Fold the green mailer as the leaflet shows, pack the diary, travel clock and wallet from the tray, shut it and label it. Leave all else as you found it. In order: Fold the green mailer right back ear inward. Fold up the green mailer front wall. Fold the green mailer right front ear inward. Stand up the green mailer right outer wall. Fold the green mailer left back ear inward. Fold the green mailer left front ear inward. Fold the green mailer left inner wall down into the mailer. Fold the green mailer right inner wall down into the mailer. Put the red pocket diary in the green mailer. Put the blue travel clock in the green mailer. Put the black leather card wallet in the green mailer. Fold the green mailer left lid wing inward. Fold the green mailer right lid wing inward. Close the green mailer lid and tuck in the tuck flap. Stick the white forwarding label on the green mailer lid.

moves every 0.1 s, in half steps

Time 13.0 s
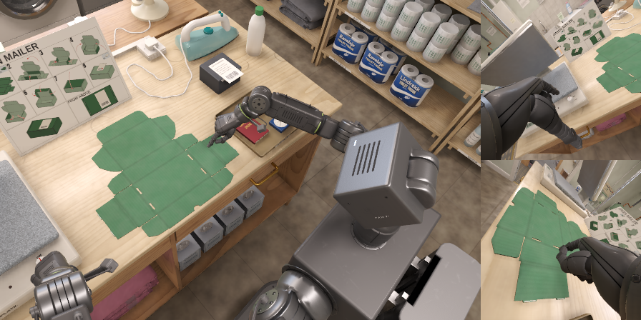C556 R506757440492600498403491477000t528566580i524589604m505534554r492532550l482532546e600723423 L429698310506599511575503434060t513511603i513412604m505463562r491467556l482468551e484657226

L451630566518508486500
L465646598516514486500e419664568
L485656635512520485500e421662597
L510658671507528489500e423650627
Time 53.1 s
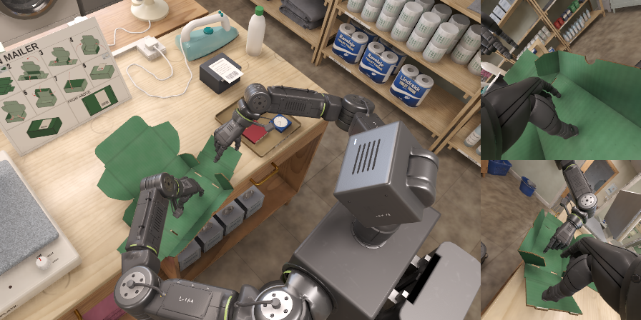C556 R507741416496600496422494437047t513498604i513579607m505536562r492534555l482532550e600707432 L481767389499600500425499434037t514493605i513424605m505463563r492467555l482467550e464711303

R445502477504476497500t500501500i500504499m500500501r499500500l500501500 L465430455502490498500t499491499i500512500
R442506466504478497500t500505501i500502500m500501500e421496490 L457432446504482497500t499490500i500513500
R433516453504484499500t500516500i500490501m500500498r500500499l501500499e413502483 L443450440507472495500t500494500i500507500
R425526438504488497500t500496499i500503498m501500500r500500501l501499500 L434466437509462493500t501479496i502521496m500500498r500499498l501500499
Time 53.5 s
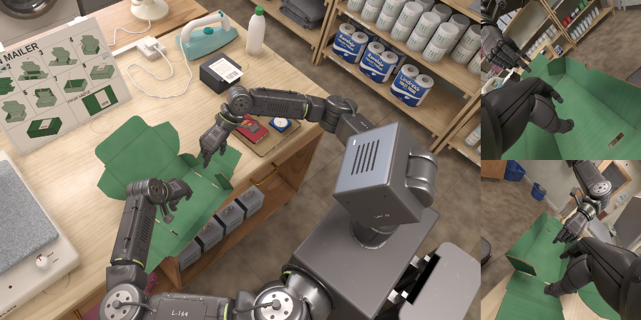C556 R497742411498600498430497429033t513509606i513572608m505537561r491534555l482533549e588707431 L474757381501600503432503427021t513484604i513437605m505463563r492467555l482467550e459705293

R417538423504494497500t500505500i500497500m500499500r500500499 L426480434509456493500t500501500i500503500m499500500r500499500l501500500
R414548414t500488499i500509497m500500501r500500501l500500501 L424484432509454493500t500501500m499500500r500500501
R431570425504500499500 L422486433509454493500t500505502i499494502m500500501l500500501
R451590443i500508497 L422488433511454493500
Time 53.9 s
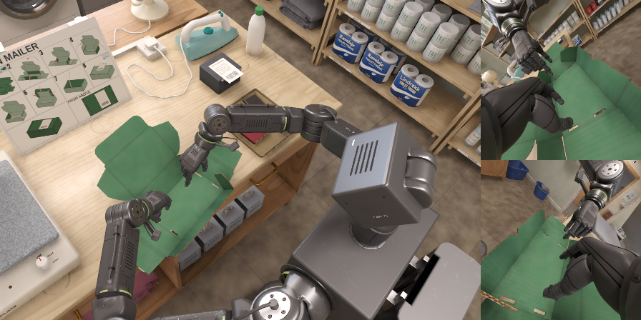C556 R484751399500600500431500427044t513500605i513576607m505536562r492534556l482533550e573710425 L462754371504600509453509412017t513481604i513440605m505463562r492466556l482467550e458703277

R474602466i500505498 L418492435511454493500e507480418
R490604485 L411498436511456495500
R499590494 L401508439511460495500
R502572498 L396516444512464498500
